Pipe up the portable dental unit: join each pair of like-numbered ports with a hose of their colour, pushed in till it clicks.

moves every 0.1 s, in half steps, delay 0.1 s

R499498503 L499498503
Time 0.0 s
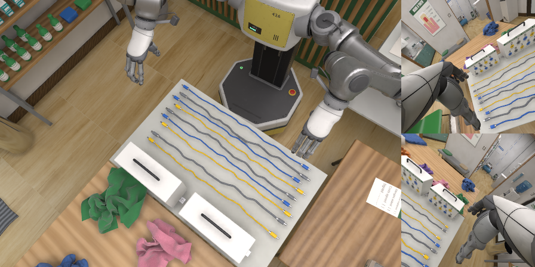C569 R435711393500600500446500416104t509490633i525612635m507613635r489613631e416705481 L560719330500600500554500584104t509510633i525388635m507387635r489387631e647717368

B503503500
B512511498
R502500499 B524521497
B534530496
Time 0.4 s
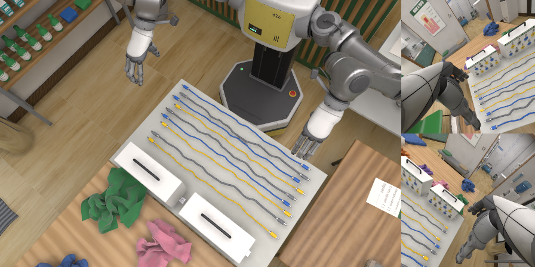C569 R435710392500600500446500416104t509490633i525612635m507613635r489613631e416705478 L560719329500600500554500584104t509510633i525388635m507387635r489387631e647718365

B540536495
B543539494
B542537495
B536532496
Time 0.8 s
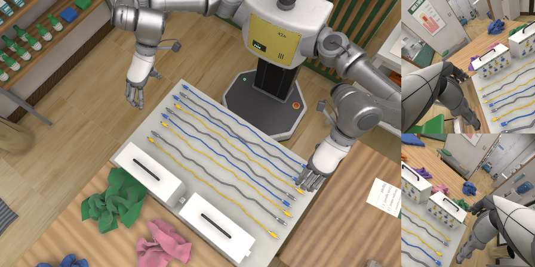C569 R437711367500600501445500417104t509490633i525612635m507613635r489613631e419705459 L561720302500600501556499583104t509510633i525388635m507387635r489387631e648718342

B527524497
B515514498
hold
hold
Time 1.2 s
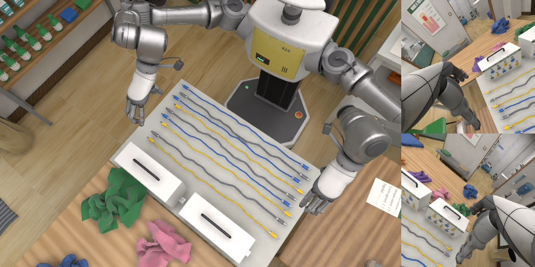C569 R438711355500600501444501417104t509490633i525612635m507613635r489613631e421704445 L562720289500600501556499583104t509510633i525388635m506387635r489387631e650717326

hold
hold
hold
hold
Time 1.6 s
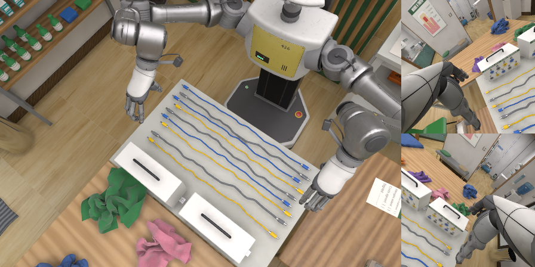C569 R438710357500600500444500417104t509490633i525612635m507613635r489613631e421705445 L562719291500600500556500583104t509510633i525388635m506387635r489387631e650717326

hold
hold
hold
hold
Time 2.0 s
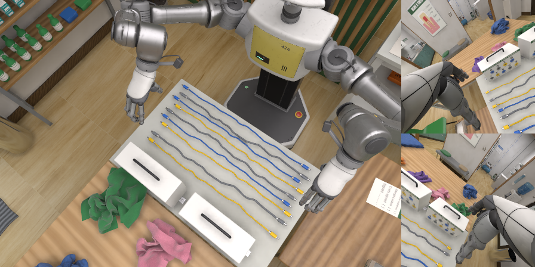C569 R438710356500600500444500417104t509490633i525612635m507613635r489613631e421705445 L562719291500600500556500583104t509510633i525388635m507387635r489387631e650717326

hold
R501494502 L501494502
R500484504e501488497 L500484504e496488498
R500472504e499476498 L500472504e496474498
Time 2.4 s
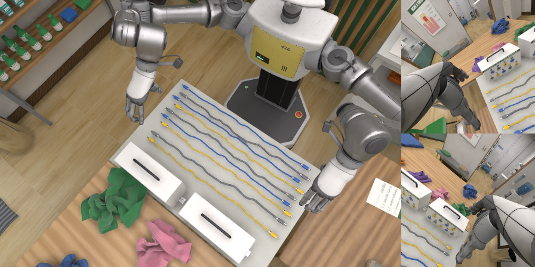C569 R438710356500600500444500417104t509490633i525612635m507613635r489613631e421704445 L562719290500600500556500583104t509510633i525388635m506387635r489387631e649717326

R500462504e499464498 L500462504e496464498
R502454503e501460495 L502454503e493460497
R501446502e503456493 L501446502e490458495
R501448502e503454493 L499446503e490458495
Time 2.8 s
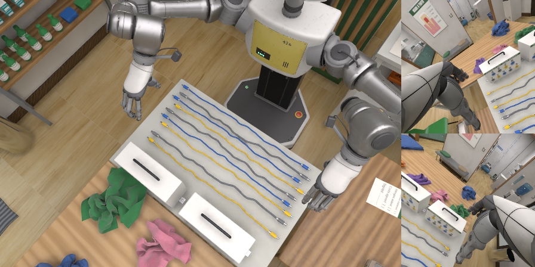C569 R438703356500600500444500417104t509490633i525612635m507613635r489613631e421697445 L562712291500600500556500583104t509510633i525388635m506387635r489387631e649710326

R499454503e501458497 L499452503e493458497
R500458504e501460497 L499458503e496460498
R500460504e501462497 L499460503e496462498
R502462503e500464496 L502460503e495464496
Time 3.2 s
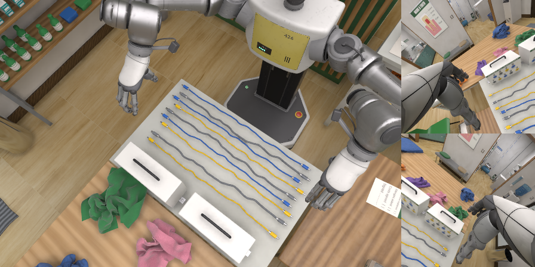C569 R438692356500600500444500417104t509490633i525612635m507613635r489613631e422687445 L562700290500600500556500583104t509510633i525388635m507387635r489387631e649701325

R501458502e500462496 L502458503e495462496
R499456503e500458496 L499456503e495458496
R499454503e501458497 L499454503e496456498
R500454504e501458497 L500454504e493458497
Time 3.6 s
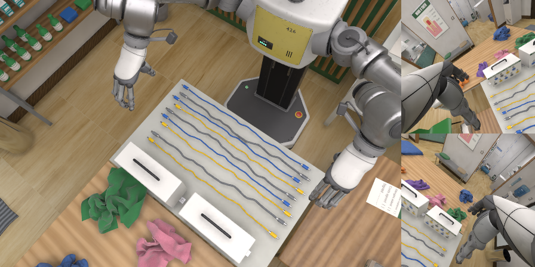C569 R438683356500600500444500417104t509490633i525612635m507613635r489613631e422679445 L562692290500600500556500583104t509510633i525388635m506387635r489387631e649692325

R500454504e501460495 L502454503e495460496
R500456504e500460496 L501456502e495460496
R501456502e501458497 L499454503e495458496
R501458502e501458497 L499456503e495460496
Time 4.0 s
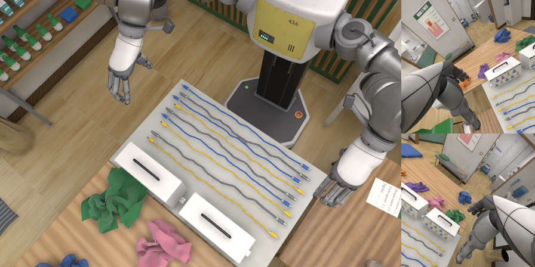C569 R438673356500600500444500417104t509490633i525612635m507613635r489613631e422669444 L562682290500600500556500583104t509510633i525388635m506387635r489387631e649683325

R500456504e501458497 L500456504e495460496
R500456504e500460496 L500456504e496460498
R500454504e500460496 L500456504e496458498
R499460503e500462496 L501460502e498460497
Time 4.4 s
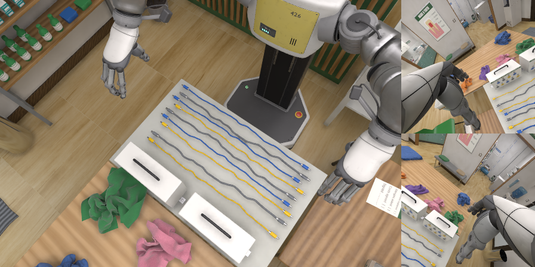C569 R438665356500600500444500417104t509490633i525612635m507613635r489613631e422660445 L562674290500600500556500583104t509510633i525388635m507387635r489387631e649673325

R501468502e497466499 L501468502e501464497
R501480502e499478498 L500478504e499476498
L500490504
hold
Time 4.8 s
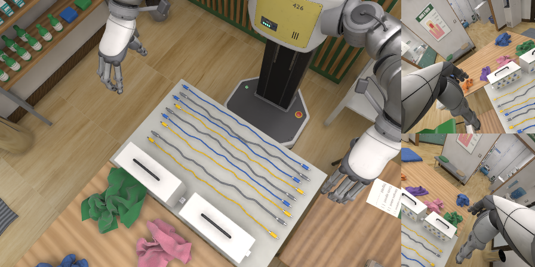C569 R438659356500600500444500417104t509490633i525612635m507613635r489613631e421653445 L562668291500600500556500583104t509510633i525388635m506387635r489387631e650665326

hold
hold
hold
hold
Li499500500m500507500r500502500
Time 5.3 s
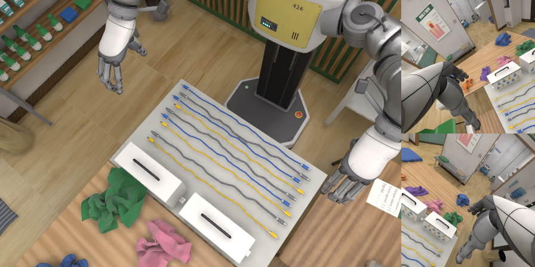C569 R438659356500600500444500417104t509490633i525612635m507613635r489613631e421653445 L562668290500600500556500583104t509510633i525388635m506387635r489387631e650666326

R500498504 Li496500500m499528494r499521500
Li493500500m499554474r499555485
Li493500500m500556451r500564458
Lm501535457r501546444
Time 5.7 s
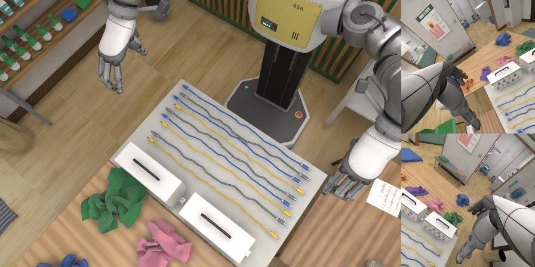C569 R438659356500600500444500417104t509490633i525612635m507613635r489613631e421653445 L562668290500600500556500583091t509510633i521388635m506418628r488411630e650665326

Lm501512475r502517456
Lm501503492
Lm500501494r501500493
Lr500500498
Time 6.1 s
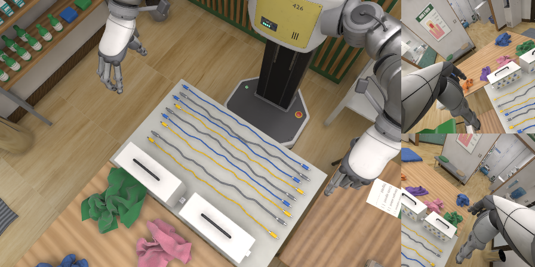C569 R438659356500600500444500417104t509490633i525612635m507613635r489613631e421653445 L562668290500600500556500583074t509510633i517388634m506452586r489457575e650665326

Ri499500500m500495500r500499500
Ri496500500m499469495r499481501
Ri493500500m499443473r499449488
Ri493500499m500444454r500434456
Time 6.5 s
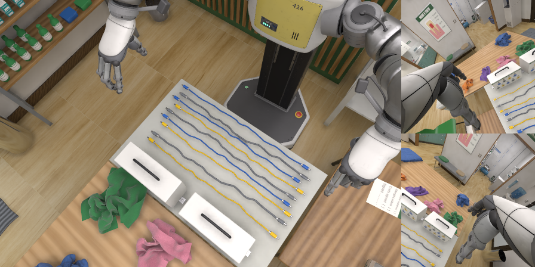C569 R438659356500600500444500417104t509490633i524612635m506610635r489612631e421653445 L562668290500600500556500583074t509510633i517388634m506453581r489457572e650665326

Rm501467452r501452446
Rm501489475r502480457
Rm501497492r501497482
Rm500499496r501499493
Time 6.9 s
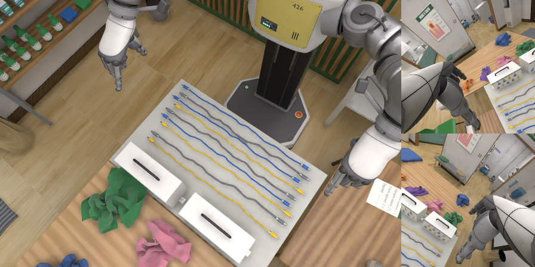C569 R438659356500600500444500417072t509490633i517608636m506548587r488544585e421653445 L562668290500600500556500583074t509510633i517388634m506453581r489457572e650665326

Rt500503501i499502500r500501495 Lt500497501i499504501
Rt501506501i500499500 L496514505498500497500t501494501i500509502
Rt502509501i500495500 L488536507494500494500t502491501i500512501
R499500503t502510500i500491500 L479562508491502489500t502490500i500512500
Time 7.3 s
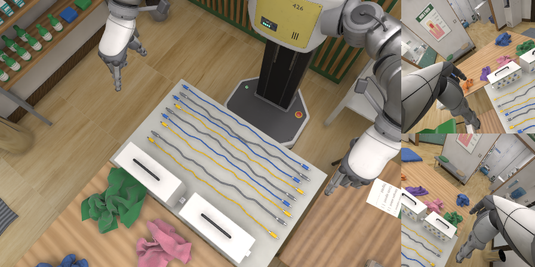C569 R438659356500600500444500417069t509492634i516608635m507547581r489543572e421653445 L561669291501600500556500583069t509508634i516392635m506453581r489457572e650666326

R499502503t502509500i500490500 L474584511489502486500t502491500i500510500
Rt502509500i500490500 L470596512488502484500t502491500i500510500
R500500504t502510500i500490500 L468598513487502482500t502490500i500510500
R500500504t502510500i500489500 L469598514487502482500t502490500i500511500
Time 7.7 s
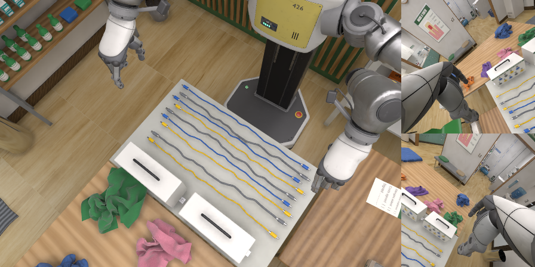C569 R438659356500600500444500417053t511503634i516598636m507547581r489543572e421653445 L557683291509599493557500582052t511497634i516405636m506453581r489457572e647672323

Rt502510500i500489500 L471598513488502484500t502490500i500511500
R502500503t502510500i500489500 L471598513488502484500t502490500i500511500
R502500503t502509500i500489500 L470596512487502482500t502491500i500511500
R502502503t501508500i499489500 L470598512487502482500t501492500i500511500
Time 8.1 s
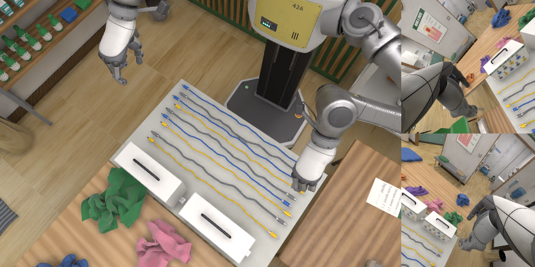C569 R438659356500600500444500417032t513517634i517583636m507547581r489543572e421653445 L550707293523596483558501581031t513483634i517420636m506453581r489457572e640682319

Rt501507500i500489500 L470598512488502484500t501493500i499506500
R500500504t501508500i500494500 L471600513488502484500t502491500i500505500e448558487
R500500504t501509500i500495499 L471598513487502482500t501496500i500503499e444556489
R502502503t500507498i501489497m500500499r500500499 L470598512487502482500t501487497i503517495m500500498r500499498e439558493
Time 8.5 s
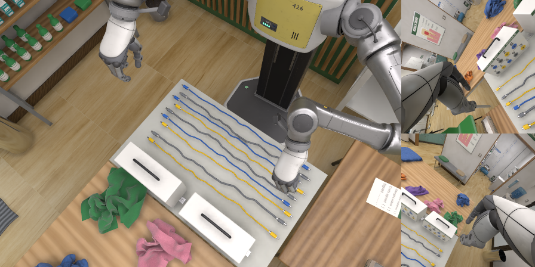C569 R438660356500600500444500417018t514525634i516572636m507547581r489543572e421653445 L545725295533591475559500581018t514475634i516429636m507453580r489457572e630694315

Rt500499500i500499500r500500499 L470600512485502483500t500499500i500501500m500499500r500499500e440562497
Rt500500501r500500499 L471598511486502485500t500498501e443564502
R502500503t500506499i500496499 L472598512488502484500t500493498i500504499m500500499r500501500e442560505
Rt503526492i504476491m500500497r500500498 L472600512488502484500t500501500i499497500m500501500r500501500e441556508
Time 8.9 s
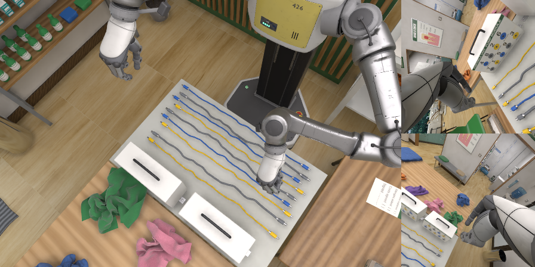C569 R438660356500600500444500417011t515530634i517567635m507547580r489543571e421653446 L538749296545582465560501580008t516468634i517434635m507453580r489456571e617707314

R502500503t500501500i499502500m500500501r500500501 L471598511488502484500t500501500
L476582510489502486500t499504502i499493502m500500501
R501500502i498513504 L484560508492502491500t500501501
L491532505495502496500
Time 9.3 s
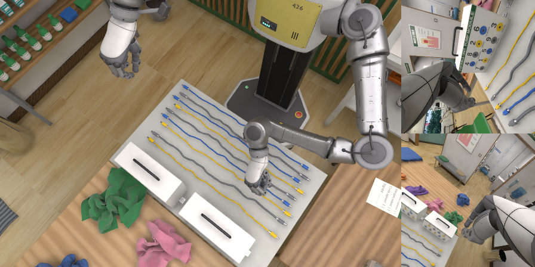C569 R438661356500600500444500417001t516537633i517563634m507547580r489543571e421654446 L532769298555573458561500579008t516468634i517433635m507453580r489457571e605718316

hold
hold
L503498501
hold
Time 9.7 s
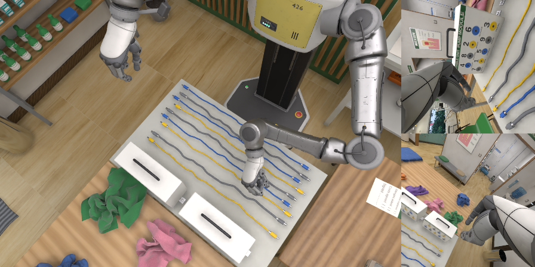C569 R438661356500600500444500417008t516533634i517568636m507547581r489543571e421654446 L531773298556571456562500579009t516467634i517432636m507453580r489457571e603721317

hold
hold
R505498504 L504496502
hold
hold
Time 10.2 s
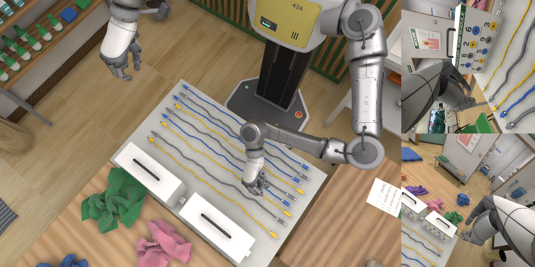C569 R438661357500600500444500417009t516533634i517568636m507547581r489543571e421654446 L531773298556571456562500579009t516467634i517432636m507453580r489457571e603721317

hold
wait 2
R504500500499500498500
R513502494496500493500
R523508491492500486500
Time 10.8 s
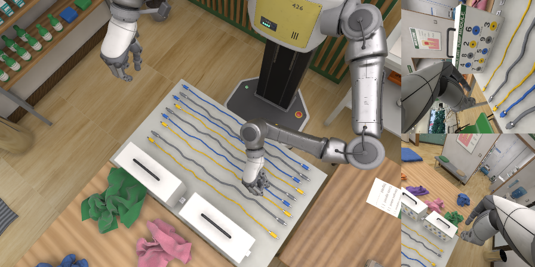C569 R439661356501600500444500417009t516533634i517568636m507547581r489543571e420654446 L531773298556571456562500579009t516467634i517432636m507453580r489457571e603721317

R533514485489502478500e495518496
R543516478487504471500e496516498
R554516477484504463500e493524497
R564516478484506454500e491532496
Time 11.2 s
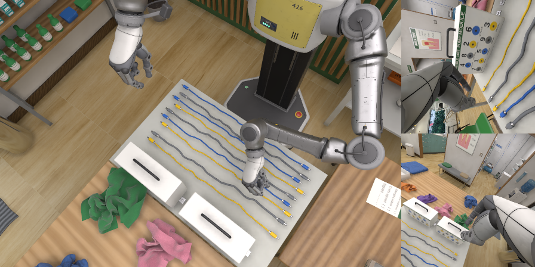C569 R447664352519598491443504418009t516533634i517568636m507547581r489543571e420657445 L531773298556571456562500579009t516467634i517432636m507453580r489457571e603721317

R573516477484508444500e491536496
R580510477485512434500e490540499 L501500502
R584500479488514423500e488548500
R586490483492518411500e488552500
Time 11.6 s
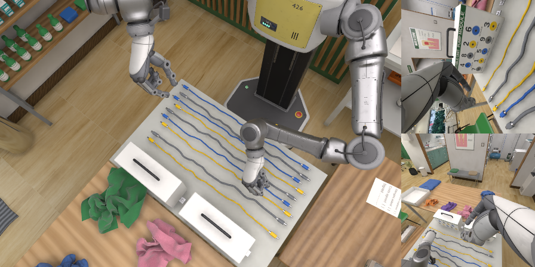C569 R461667347551584481442517421009t516533634i517568636m507547581r489543571e418663446 L531773298556571456562500579009t516467634i517432636m507453580r489457571e603721317

R582480488498522401500e489554505
R571466490506524391500e488560507
R553456491514526381500e490564506
R533450492523526373500e491568508
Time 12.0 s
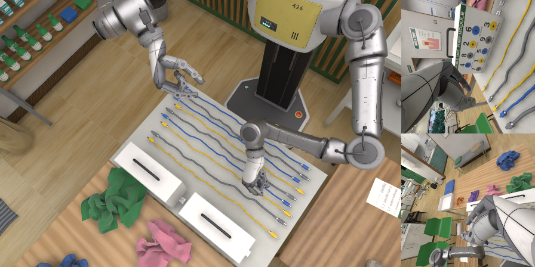C569 R481659343591524467459560431009t516533634i517568636m507547581r489543572e415673447 L531773298556571456562500579009t516467634i517432636m507453580r489457571e603721317

R505450490533528365500e493570511
R485460483542528362500e494568513
R481490472546528369500e496554509
R493530462545528386500e498532504
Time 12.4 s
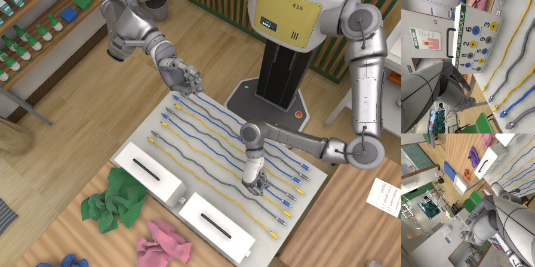C569 R480647338569453444522587455009t516533634i517568636m507547581r489543572e414685450 L531773298556571456562500579009t516467634i517432636m507453580r489457571e603721317

R504562460545528400500
R501578464545530405500
R485582460545532397500
R463586447547536385500
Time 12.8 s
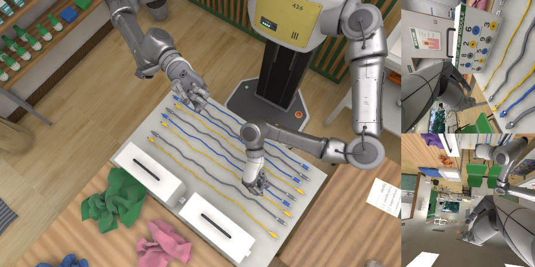C569 R477660328513446417573562471009t516533634i517568636m507547581r489543572e413689451 L531773298556571456562500579009t516467634i517432636m507453580r489457571e603721317

R449604440548542379500e512524458
R443626446547548382500e513526457
R446644461544552389500e515522456
R454658481542558397500e516522457
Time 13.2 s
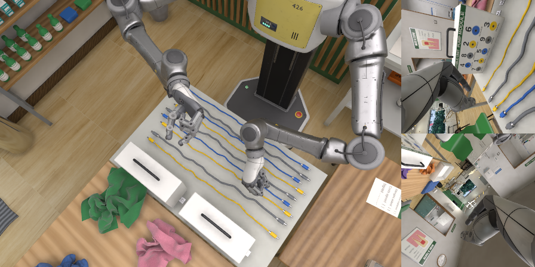C569 R463685316455493411589500455009t516533634i517568636m507547581r489543572e415694445 L531773298556571456562500579009t516467634i517432636m507453580r489457571e603721317

R460668503540564408500e518522456
R465670524538568420500e517516459
R467666541536570431500e518516461
R470656558532572445500e518514464
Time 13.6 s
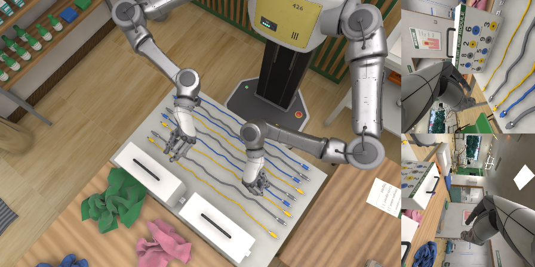C569 R454719317436547439555472421009t516533634i517568636m507547581r489543572e419698437 L531773298556571456562500579009t516467634i517432636m507453580r489457571e603721317

R474646572531574458500e519516462
R477628582531572470500e519516465
R483608588528566481500e518512468
R487590590524560490500e517512471
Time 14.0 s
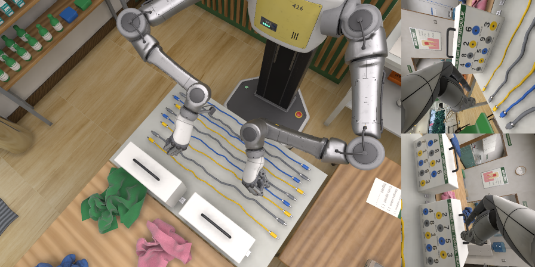C569 R448752333438577487499482402009t516533634i517568636m507547581r489543572e422702431 L531773298556571456562500579009t516467634i517432636m507453580r489457571e603721317

R488572587521556499500e517514473
R491556581518550503500e517512473
R493540572516542507500e516510476
R495530561513534511500e514510480
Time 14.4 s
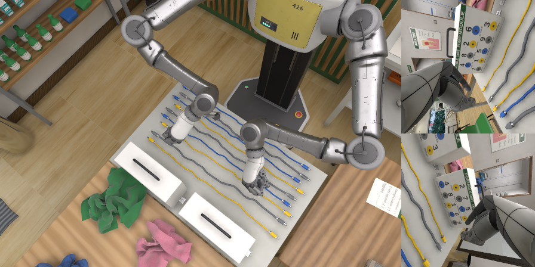C569 R445769354443578526456498410009t516533634i517568636m507547581r489543572e425704426 L531773298556571456562500579009t516467634i517432636m507453580r489457571e603721317

R497520553511526510500e511506484
R497512542510520508500e509506488
R497508530507514507500e507502489
R499504517505510504500
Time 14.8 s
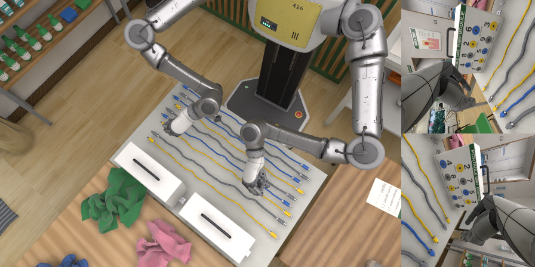C569 R444773365444572541441500419009t516533634i517568636m507547581r489543572e427706423 L531773298556571456562500579009t516467634i517432636m507453580r489457571e603721317

R501500509
hold
hold
R487508498e500486496 L504508484
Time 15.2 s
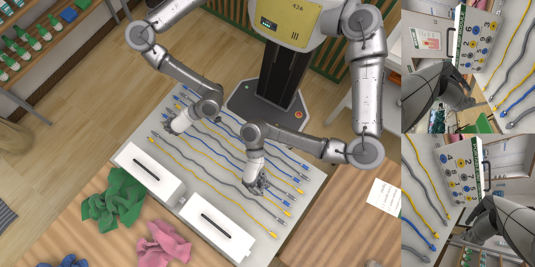C569 R444774367445571544438500421009t516533634i517568636m507547581r489543572e427706423 L531773298556571456562500579009t516467634i517432636m507453580r489457571e603721317

R474518495e499476494 L510518463
R457528491498500501500e497484499 L516530441
R449536489 L517538429
R444540489 L519542423498502501500e516496500
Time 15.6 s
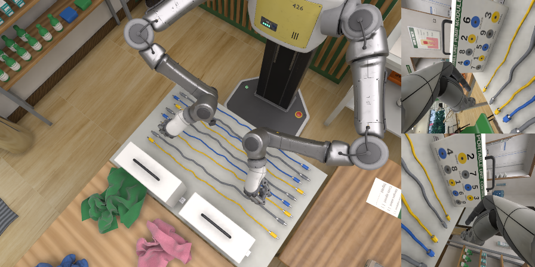C569 R438778365444570544438500422009t516533634i517568636m507547581r489543572e427703422 L533777291556571457562500579009t516467634i517432636m507453580r489457571e606721317

R443542490 L520542422
R443542490 L520542422
R446544488 L520544425
R452552490 L516550430
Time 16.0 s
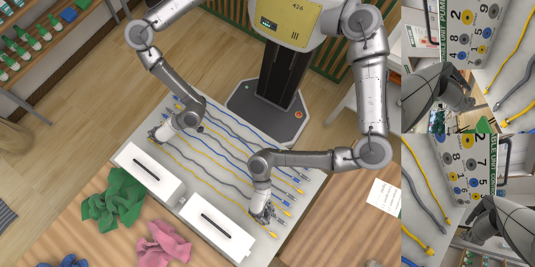C569 R424788362444570544438500422009t516533634i517568636m507547581r489543572e426706425 L537788272556570456562500579009t516467634i517432636m507453580r489457571e609721317

R458558493 L515556440
R472546496 L511548460500502500500
R486530499 L506530480e486514504
R494514501 L503512493e491504501
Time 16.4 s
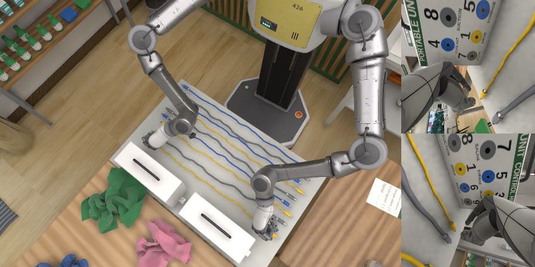C569 R416798360444570544438500422009t516533634i517568636m507547581r489543572e427712425 L540799261556570456562499578009t516467634i517432636m507453580r489457571e608725319

hold
hold
hold
hold
R501498502500502500500
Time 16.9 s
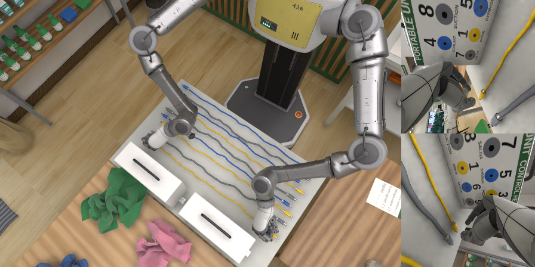C569 R416800360444571544438500421009t516533634i517568636m507547581r489543572e427714426 L540800260556570456562500578009t516467634i517432636m507453580r489457571e607725319

R501500502502502503500 L502502503496500498500
R503506501505502509500 L501506506493500493500
R504516500511502514500 L501516506490502487500
R504526500515502517500 L501526506485502483500
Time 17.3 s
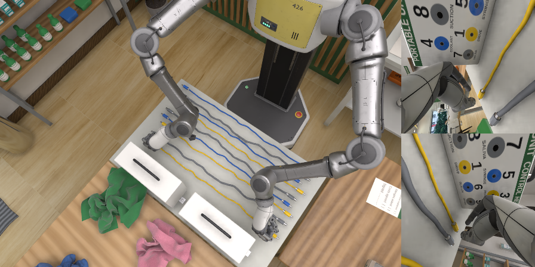C569 R416801360442567546437499422009t516533634i517568636m507547581r489543572e429715424 L541801260558567454563500578009t516467634i517432636m507453580r489457571e606726319

R504532500512500516500 L501532506486500485500
R503530501506500510500 L499532505492500491500
R501526502 L500526504
R501516502 L502516503
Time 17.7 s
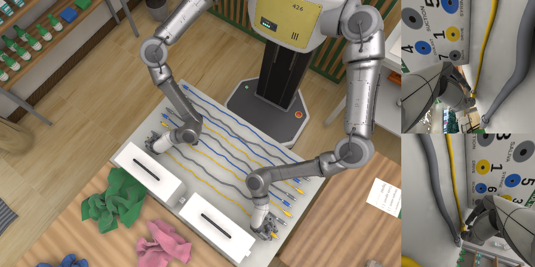C569 R416807360437558552436499423009t516533634i517568636m507547581r489543572e435722419 L541808261563558449563500578009t516467634i517432636m507453580r489457571e601732322

R501508502500500500500
L501502502
hold
hold
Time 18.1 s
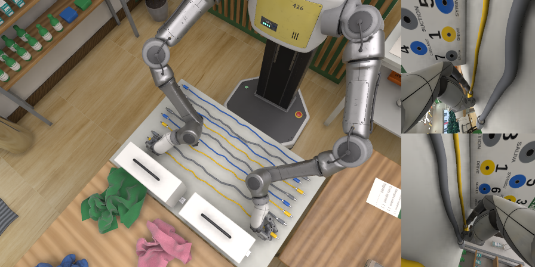C569 R416809360437557552436499423008t516533634i516568636m507547581r489543572e437724418 L541809261563558448563501578009t516468634i516432636m507453580r489457571e600734323

Rt500502500i500497500 L501500502t500498500i500502500
R500500504t501505500i501494500 Lt501494500i501506500
hold
R499500503t501506500i501492500 L501500502t501494500i501507500
R501500502t501505500i501492500 Lt501494499i501508499
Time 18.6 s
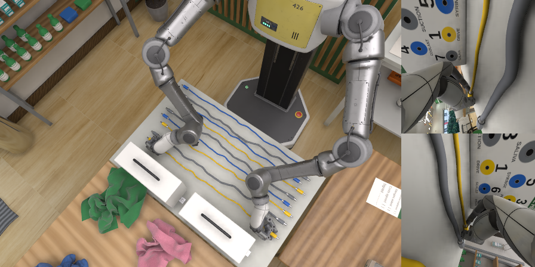C569 R416809360437557552436499423005t516535635i517565636m507547581r489543572e436724418 L541809261563558448563500578006t516465635i517434636m507453580r489457571e600734323

R501498502t501507498i502491497m500500499 L501498502t500497499i500504499
R501488502500498500500t502522492i504478490m500500497r500500497 L501488502500502500500t502484495i503516494m500500498r500499499
R501474502500496500500t504534484i507466481m500500496 L499474503500504500500t503471488i505529486m500500496r500500497e505480490
R506454499501486502500t503530487i505472486r500500497 L495454508499514498500t504469487i506529486e518466484
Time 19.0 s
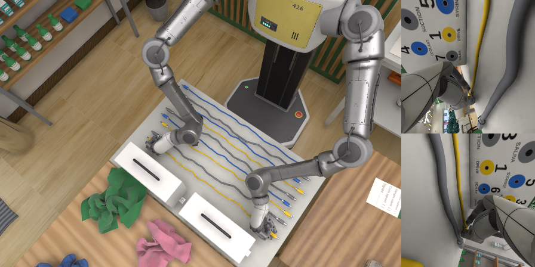C569 R416808360436557551437499422002t516536635i517562636m507547580r489543571e436723418 L541808261563558448564500577003t516464635i517437636m507453580r489457571e600733322

R512446497501476502500t502521492i504480491m500500497r500500497 L493444511499524498500t502478492i503520492m500500497r500500497e531460481
R516456495501468502500t502517494i503483493m500500497r500500497 L492456514499532498500t502480493i502519492m500500497r500500497e532462483
R516472492504464502500t502520492i503478491m500500497r500500497 L489472513496534498500t503476491i504522491m500500497r500500497e530472488
R517484490504464502500t503524490i503475488m500500497r500501497 L486484516498536497500t503472489i504526488m500500497r500500497
